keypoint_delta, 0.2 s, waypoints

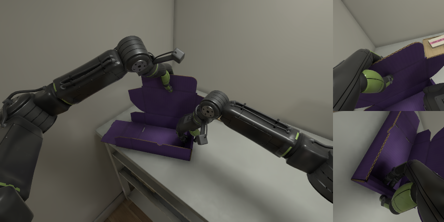R 97 478 408, 31 94 15, -90 24 38, 23, tips 16 30 123, 24 67 127, 6 68 125, -10 41 63, -21 39 57. L 13 303 484, 26 96 8, -24 14 -96, 0, tips 16 -53 121, 21 -65 124, 4 -65 124, -12 -65 121, -27 -91 109. Base. Head 17 39. Camera 522, 0 63 77, 100 0 0

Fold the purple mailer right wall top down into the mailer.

R504500500484504506510497494t500501500i499492498m500499500r500500500l501500500 L499514503499499494499500494t503477486i499513496m500509497r500504499l499502501 B500500500 E500500
